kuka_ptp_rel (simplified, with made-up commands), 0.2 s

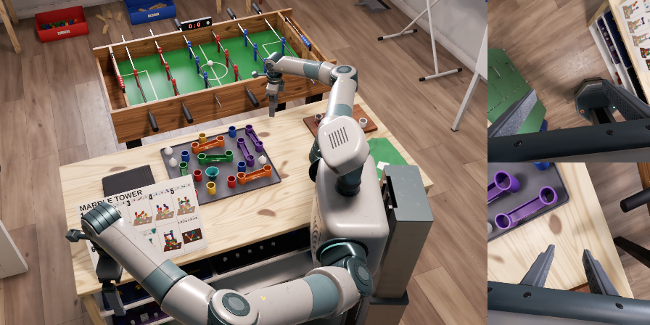R joints 102 108 -110 75 -91 80 -20, 233 -865 123, 0 0 -100, -21 -98 0, 54. L joints 131 36 -114 81 121 -97 40, 629 271 501, 0 0 -100, 0 -100 0, 128. Torso joints 738. Base. Camera 295 916 1610, 3 -70 -72, -100 -3 -2

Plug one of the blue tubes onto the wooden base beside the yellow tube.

R: PTP_REL {A1 -1.15, A2 -6.07, A3 -2.11, A4 -1.32, A5 2.35, A6 -2.55, A7 4.29}
L: PTP_REL {A1 0.01, A2 0.07, A3 0.00, A4 0.17, A5 -0.02, A6 0.07, A7 0.08}
